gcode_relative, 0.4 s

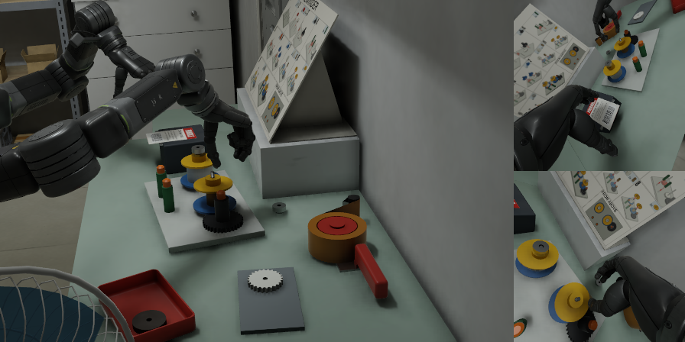R 618 -122 991, 0 -1 -100, 89 46 0, 41, tips 15 19 125, 23 74 125, 6 75 125, -10 40 66, -22 39 59. L 455 197 1018, -1 0 -100, -81 58 1, 96, tips 15 12 123, 21 -106 124, 4 -106 125, -12 -107 122, -28 -105 102. Base. Camera 442 -1449 1537, 16 90 -40, 98 -19 -4

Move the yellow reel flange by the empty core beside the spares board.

T1 G91 G1 X-27.5 Y3.0 Z0.7 A0.0 B-0.1 C-4.1 S40.8
T2 G91 G1 X-0.3 Y0.0 Z0.1
